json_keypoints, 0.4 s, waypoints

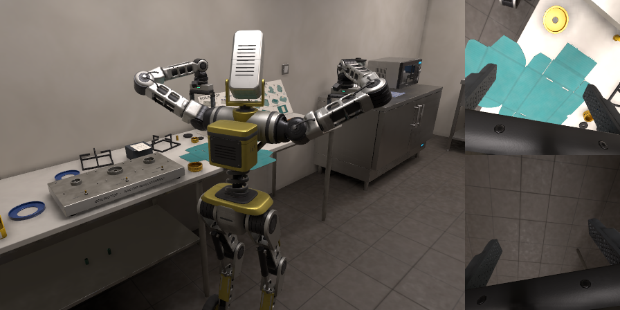R 388 -310 321, 0 0 -100, 0 100 0, 110. L 221 338 323, 0 0 -100, 0 100 0, 110. Base. Camera -1072 -591 702, 80 47 -37, 50 -87 -3
{"right": {"points": [387.9, -310.7, 440.8, 387.7, -375.4, 320.6, 388.0, -245.4, 320.9]}, "left": {"points": [221.5, 337.8, 443.2, 221.1, 402.8, 323.2, 221.1, 272.8, 323.2]}, "base": [0.0, 0.0, 0.000]}

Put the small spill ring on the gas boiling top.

{"right": {"points": [387.4, -310.1, 441.1, 387.3, -375.0, 321.1, 387.5, -245.0, 321.1]}, "left": {"points": [219.7, 338.2, 443.2, 219.7, 403.2, 323.2, 219.7, 273.2, 323.2]}, "base": [43.2, -2.7, -0.119]}
